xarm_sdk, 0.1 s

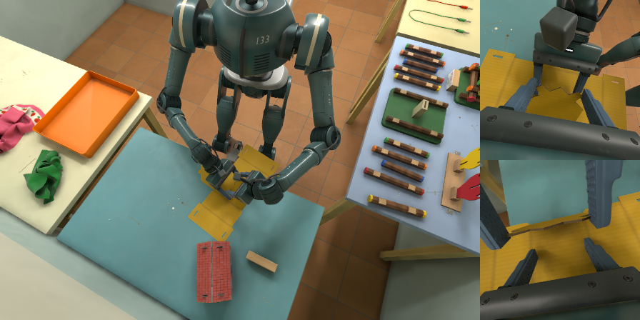R 497 60 20, 24 63 -74, 94 -34 0, 81. L 501 71 97, -22 -61 -76, -93 36 -1, 77. Base. Camera 765 184 945, -39 -14 -91, -27 96 -3
right.set_servo_cartesian([497.2, 60.1, 20.4, 179.6, -42.6, 70.1])
right.set_gripper_position(626)
left.set_servo_cartesian([501.0, 71.4, 96.6, -179.2, -40.6, -111.4])
left.set_gripper_position(597)
base.move(0.0, 0.0, 0.0)

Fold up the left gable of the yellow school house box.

right.set_servo_cartesian([488.0, 32.3, 28.4, 179.4, -35.0, 70.3])
left.set_servo_cartesian([499.4, 64.9, 90.6, -179.5, -40.6, -111.3])
left.set_gripper_position(569)
